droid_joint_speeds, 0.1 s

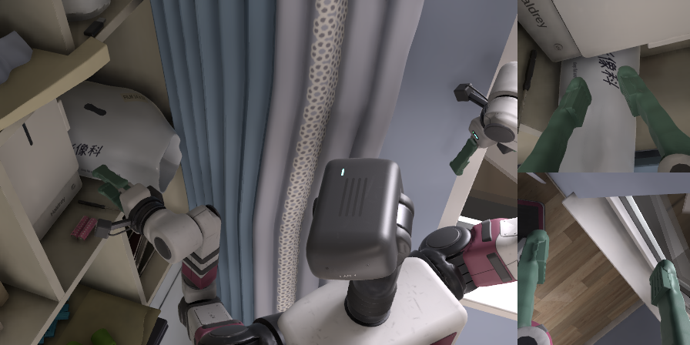R joints 56 143 130 145 -104 -139, 209 -356 147, 20 -24 -95, -11 -97 22, 100. L joints 44 3 137 -30 -95 -84, 501 291 95, 93 35 -5, 5 2 100, 29. Torso joints 816. Camera -269 332 865, 62 -29 -72, -43 -90 0

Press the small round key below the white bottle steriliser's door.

[-0.10, 0.11, -0.01, 0.01, 0.11, -0.09, 0.00, -0.05, 0.05, 0.13, 0.12, 0.08, -0.03, 0.31, 0.000]
